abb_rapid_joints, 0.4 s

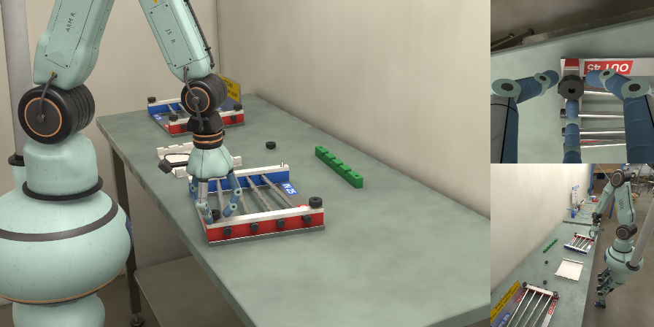R joints 37 14 140 7 21 -91, 247 -188 71, 1 -1 -100, 68 74 0, 37, tips 0 -26 147, 23 13 147, -23 13 147. Torso joints 317. Base. Camera -149 -1251 623, 38 85 -37, 91 -42 -4
MoveAbsJ [36.7,14.5,140.3,7.0,21.4,-90.6], vmax, fine, tool0;
g_MoveTo 37.0;
Set_thumb [0.0,-26.4,147.0];
Set_index [22.7,13.4,146.9];
Set_middle [-23.0,13.4,147.0];
Set_torso [317.2];
Set_base [0.0,0.0,0.0];

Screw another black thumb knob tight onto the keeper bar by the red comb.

MoveAbsJ [36.7,14.6,140.1,6.7,21.6,-146.2], vmax, fine, tool0;
g_MoveTo 26.2;
Set_thumb [0.0,-20.4,147.0];
Set_index [17.7,10.4,146.9];
Set_middle [-18.0,10.4,147.0];
Set_base [-0.1,-0.2,0.0];
